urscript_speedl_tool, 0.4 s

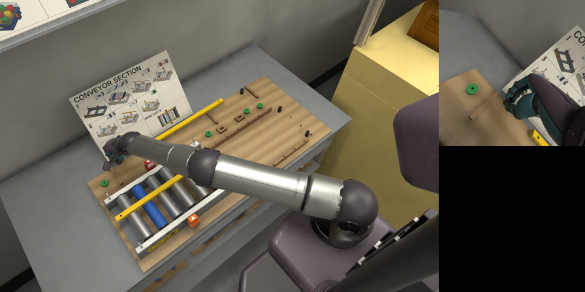R -403 1060 646, -5 100 3, -82 -6 56, 6, tips 15 36 124, 24 58 125, 6 57 125, -10 42 56, -22 42 51. Base. Camera 1130, -1 83 56, 100 1 0

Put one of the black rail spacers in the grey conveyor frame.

speedl(in_tool([0.147, -0.091, -0.135, -0.01, 0.02, -0.46]), a=5)
rq_move(255)
set_thumb([0.000, 0.000, 0.000])
set_index([0.000, 0.000, 0.000])
set_middle([0.000, 0.000, 0.000])
set_ring([0.000, 0.000, 0.000])
set_little([0.000, 0.000, 0.000])
set_base([0.000, 0.000, 0.000])
